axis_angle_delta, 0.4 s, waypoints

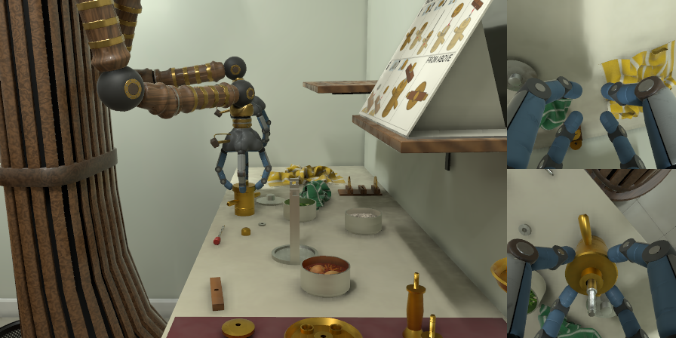R 369 189 874, 0 -1 -100, -7 100 -1, 67, tips 0 -43 178, 43 0 178, 0 43 178, -43 0 178. L 379 486 967, 24 20 -95, -72 70 -4, 44, tips 0 32 179, 32 0 179, 0 -31 179, -32 0 179. Camera 588 -1237 1209, -13 97 -19, 99 13 -2

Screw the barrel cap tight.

right position: 0.0 0.0 -0.2; rotation: 0.00 0.00 -1.00 30.1; gripper: 5.3; thumb: 0.0 1.5 -0.6; index: -2.2 0.1 -0.9; middle: -0.1 -2.3 -0.9; ring: 2.2 0.0 -0.9
left position: 0.0 0.0 0.0; gripper: 4.4; thumb: 0.0 0.0 0.0; index: 0.0 0.0 0.0; middle: 0.0 0.0 0.0; ring: 0.0 0.0 0.0
